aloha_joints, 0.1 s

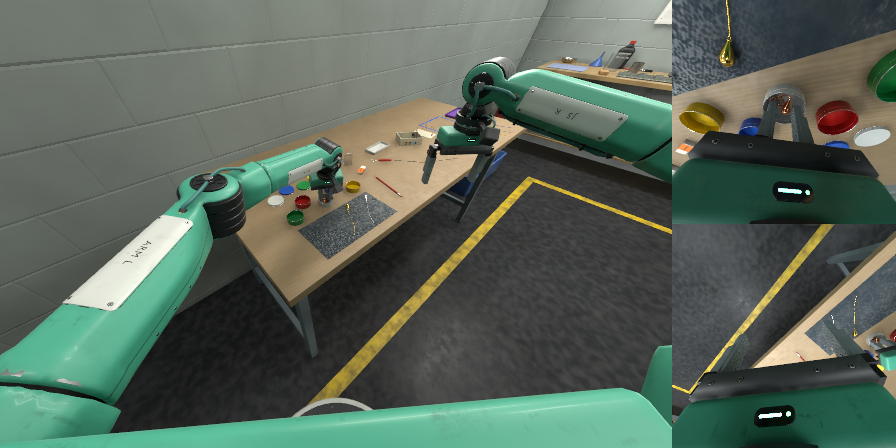R joints 108 53 -96 95 -78 97 -137, 603 -326 231, 0 0 -100, 0 100 0, 110. L joints 86 -5 -99 35 -96 74 -128, 812 -13 24, 22 6 -97, -18 98 2, 22. Torso joints 602. Camera 138 -8 546, 71 -5 -70, -7 -100 0
[1.503, -0.087, -1.733, 0.605, -1.674, 1.290, -2.230, 0.20, 1.889, 0.925, -1.675, 1.663, -1.368, 1.701, -2.400, 1.00, 0.602]

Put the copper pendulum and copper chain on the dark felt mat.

[1.492, -0.094, -1.736, 0.589, -1.677, 1.280, -2.236, 0.20, 1.889, 0.925, -1.675, 1.663, -1.368, 1.701, -2.400, 1.00, 0.602]
